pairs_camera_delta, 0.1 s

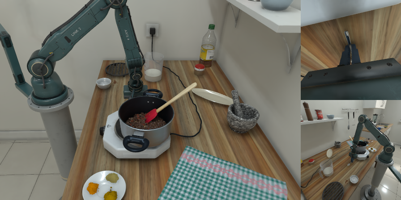R -72 24 1128, -4 65 76, -100 1 -6, 6. Camera 678, 2 -82 -57

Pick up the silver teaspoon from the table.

position x=-7 y=-17 z=-5 rotation rx=-2.3 ry=+0.6 rz=-1.4 grip=-6
